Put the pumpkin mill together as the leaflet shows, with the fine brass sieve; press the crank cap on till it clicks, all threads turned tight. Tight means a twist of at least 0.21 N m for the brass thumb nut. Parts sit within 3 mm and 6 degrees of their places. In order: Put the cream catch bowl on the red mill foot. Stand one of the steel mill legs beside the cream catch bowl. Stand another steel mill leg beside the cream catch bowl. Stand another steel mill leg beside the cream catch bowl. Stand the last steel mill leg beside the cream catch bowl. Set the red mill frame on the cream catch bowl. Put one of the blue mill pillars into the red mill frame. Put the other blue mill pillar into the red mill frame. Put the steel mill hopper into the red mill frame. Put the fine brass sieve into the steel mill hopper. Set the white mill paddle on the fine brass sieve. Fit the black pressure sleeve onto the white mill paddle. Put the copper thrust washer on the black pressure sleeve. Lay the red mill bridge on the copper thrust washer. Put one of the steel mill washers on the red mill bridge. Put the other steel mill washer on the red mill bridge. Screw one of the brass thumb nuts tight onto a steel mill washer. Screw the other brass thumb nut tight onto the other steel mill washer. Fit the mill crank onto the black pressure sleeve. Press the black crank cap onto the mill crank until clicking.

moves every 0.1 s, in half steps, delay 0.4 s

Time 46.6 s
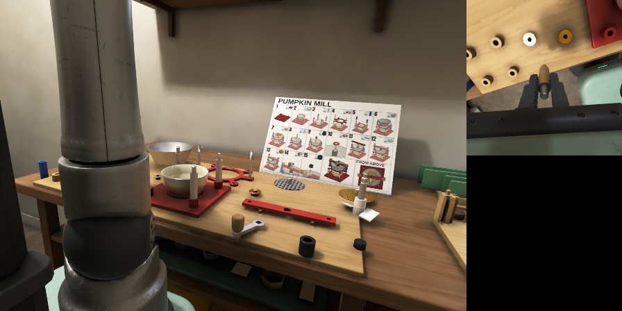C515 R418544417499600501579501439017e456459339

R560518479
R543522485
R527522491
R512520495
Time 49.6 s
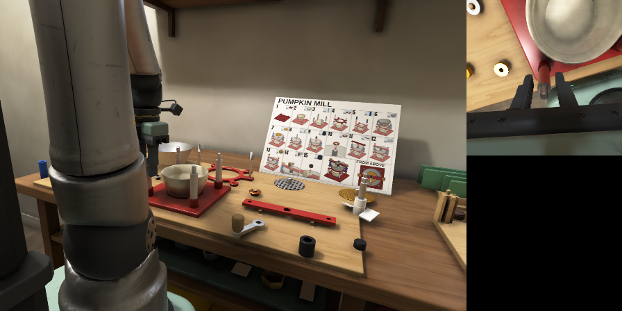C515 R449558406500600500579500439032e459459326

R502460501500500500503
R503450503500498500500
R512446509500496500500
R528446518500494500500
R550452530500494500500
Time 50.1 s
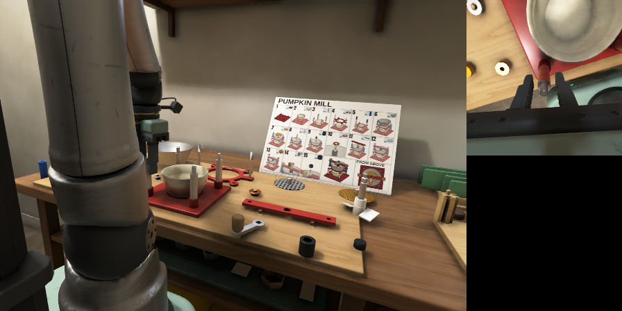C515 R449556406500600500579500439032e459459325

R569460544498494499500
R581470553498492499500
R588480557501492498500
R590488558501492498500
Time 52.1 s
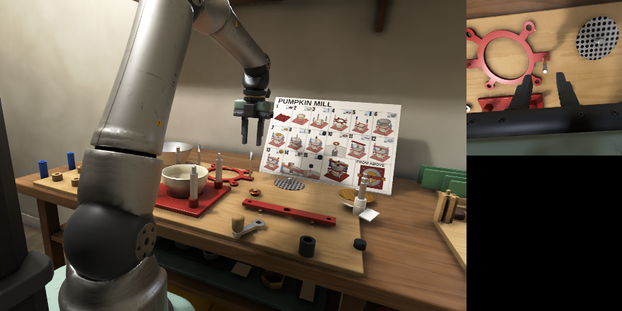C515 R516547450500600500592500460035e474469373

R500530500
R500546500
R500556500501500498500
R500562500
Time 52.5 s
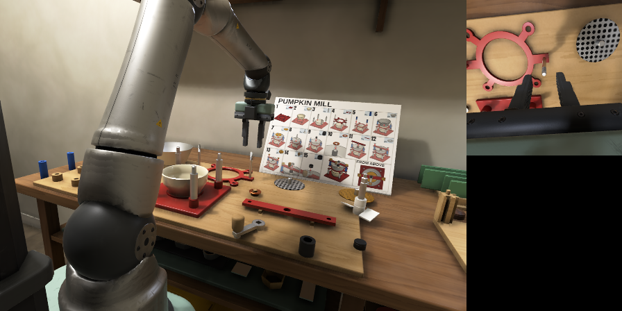C515 R517548450500600500592500461035e474469373

R498560499
R500550500
R500538500
R500528500
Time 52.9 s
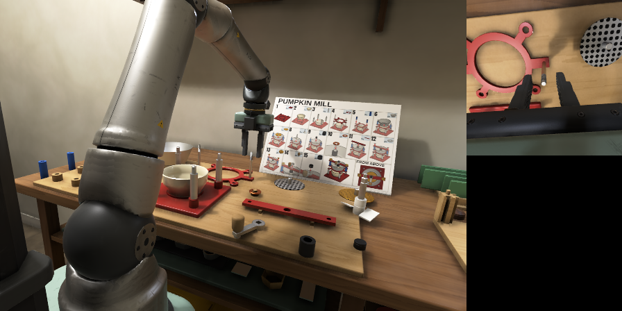C515 R517558450500600500592500460035e475470375

R500518500
R500508500
R500504500
hold
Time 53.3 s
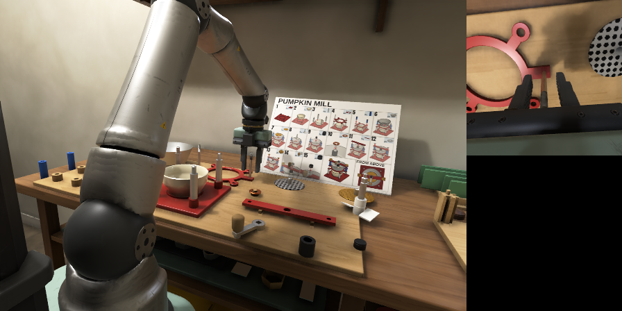C515 R517569450500600500592500461035e476472378

R500500500500500500465
hold
hold
hold
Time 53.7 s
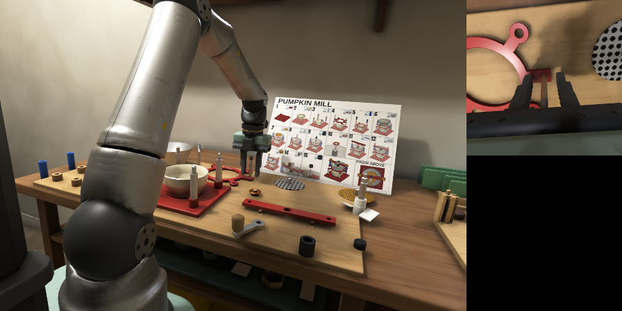C515 R516572450500600500592500461035e476473379

R500498500
R500494500
R500486500
R500476500
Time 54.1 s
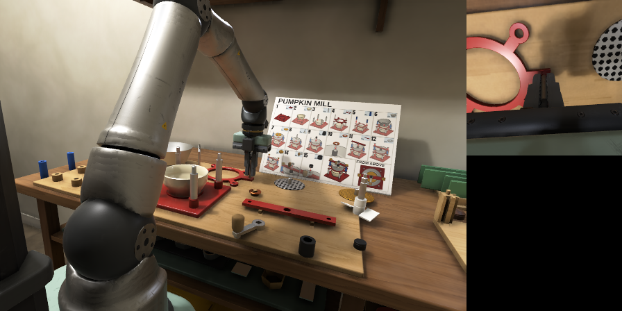C515 R516572450500600500592500461008e476473379

R498462499
R497444497503500505500
R492426492
R488410482
R483402471
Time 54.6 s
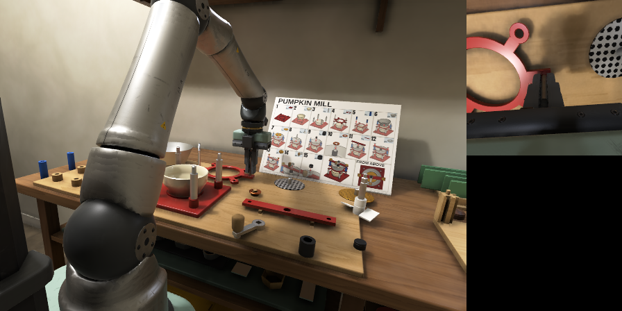C515 R517569450502600499592498461008e475472379

R476406458
R465416445
R459430431
R454450417
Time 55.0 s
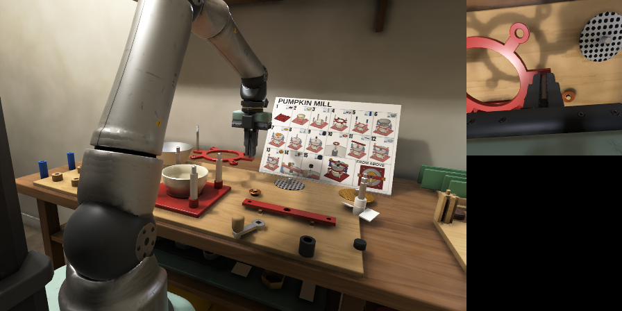C515 R515552447501600500592499461008e473468372

R450470410
R448486411
R451500414
R458512426
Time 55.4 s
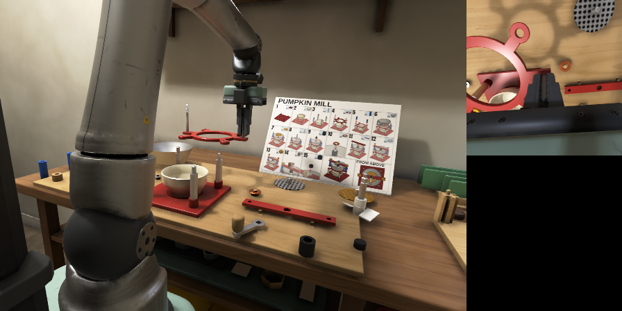C515 R507535433502600500592499461008e468462356

R466518443
R476518460501500504500
R485518473
R491516487
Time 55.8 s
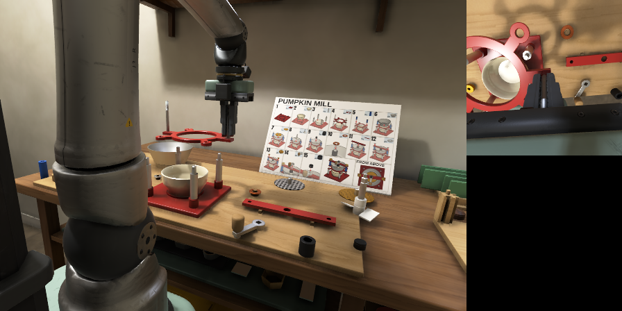C515 R497534414502600500592498461008e462459334

R497512497
R498506499
R498502499
R500500500
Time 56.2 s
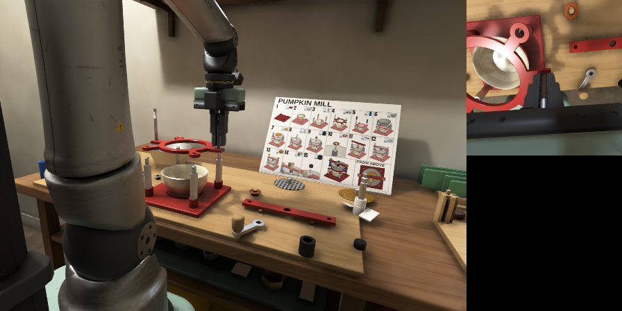C515 R492539406502600500592498461008e459459324

R500498500503500505500
hold
hold
R498500501501500504500
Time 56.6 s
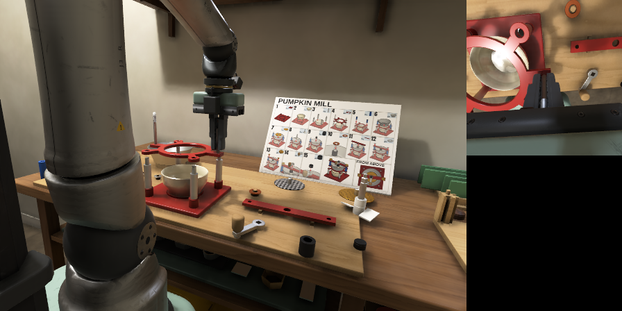C515 R492541406502600500592499461008e459459324

R498502501
R498504499502498507500
R498504499
R500506500
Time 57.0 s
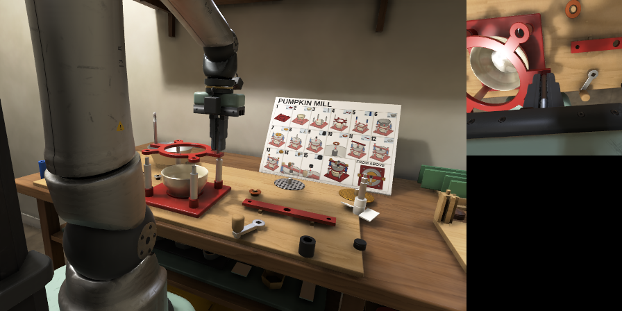C515 R492541406501600500592499461008e459459324

R500506500
R500506500
R498506501
R498508501
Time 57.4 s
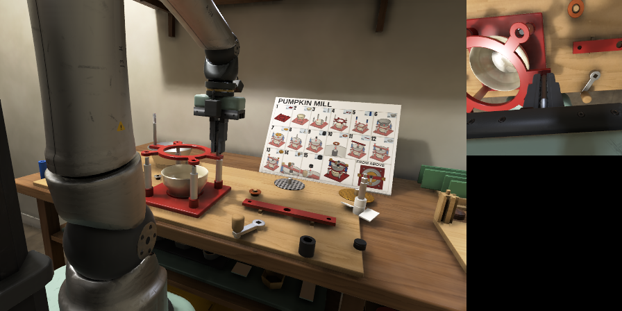C515 R492543406499600501592501462008e460459325

R498508499
R498506499
R498506499
R500506500
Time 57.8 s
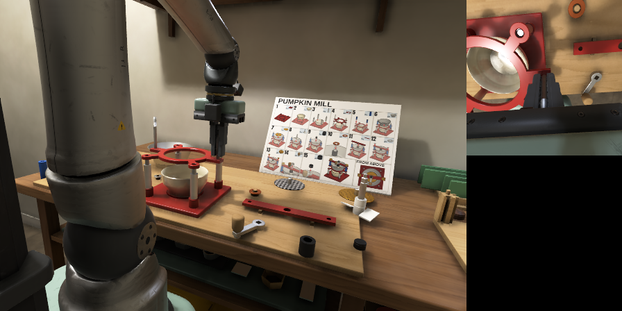C515 R492545406499600501592501462008e460459326

R500506500
R498504499
hold
hold
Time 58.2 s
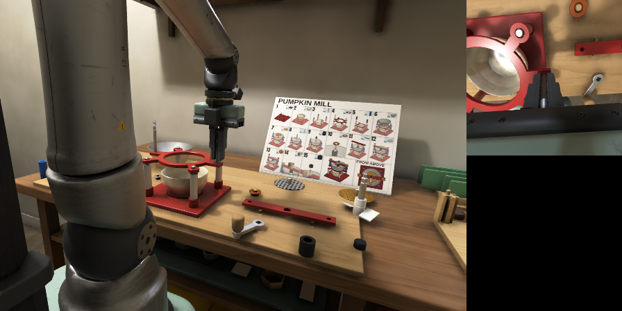C515 R492547406499600501592501462008e460459326

R498504499500500500514
hold
hold
hold
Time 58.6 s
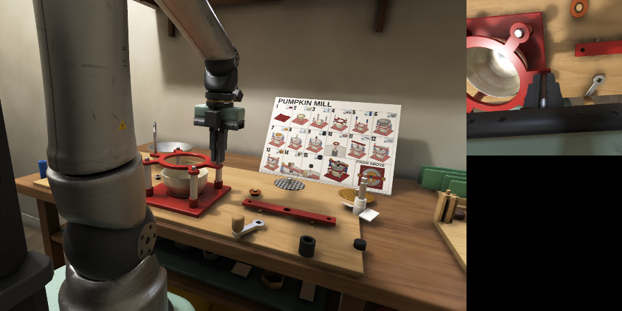C515 R492548406499600501592501462008e460459327

R500496500
R500484500
R500468500
R500448500
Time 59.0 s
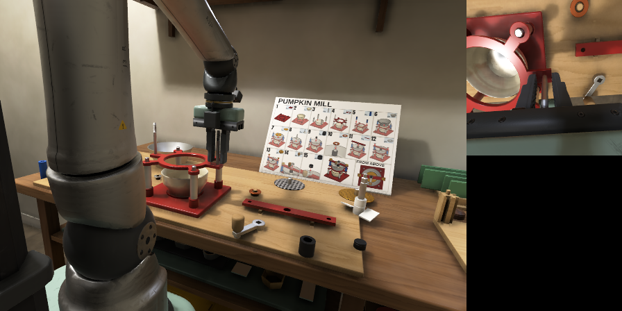C515 R492549406499600500592501462022e460459327

R502434501
R502428501
R500430500500500500518
R489442503
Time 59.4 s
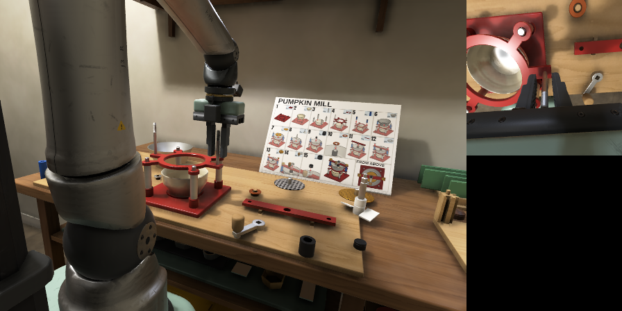C515 R492544406499600501592501462022e460459325

R475456508
R453466512
R431474516
R413484522
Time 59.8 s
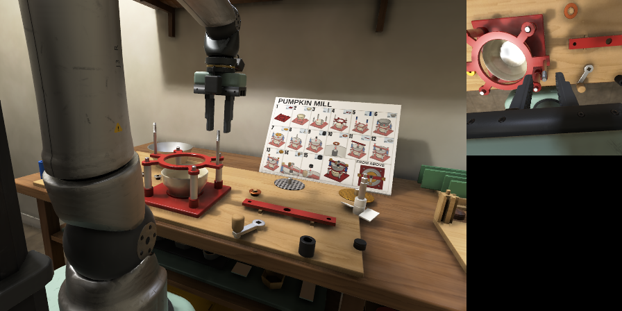C515 R492528406499600501592501462040e459460322

R404492526
R399500528
R397506528
R399508527
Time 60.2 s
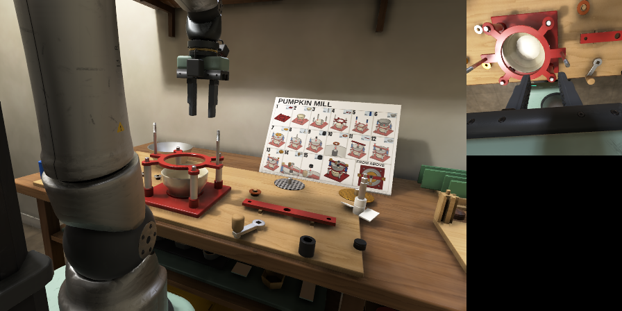C515 R480521409500600501592501462040e458460321

R399510527
R399514527
R398518526
R398520526
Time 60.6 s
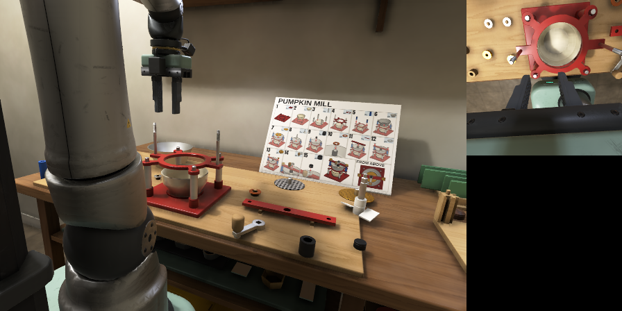C515 R457521415500600500592500462040e458459323

R399522527
R401522527
R401524527
R401526527
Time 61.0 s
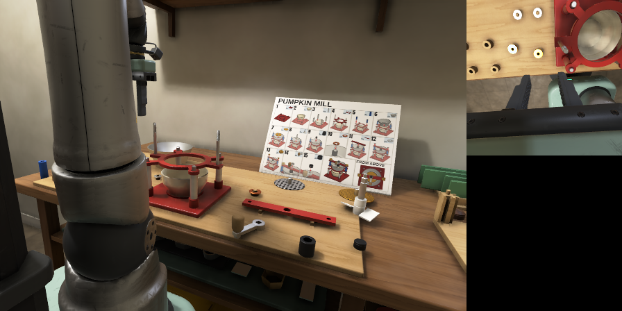C515 R435525420500600500592500461040e457459331

R402528525
R402530525
R402532525
R404534526e456526569
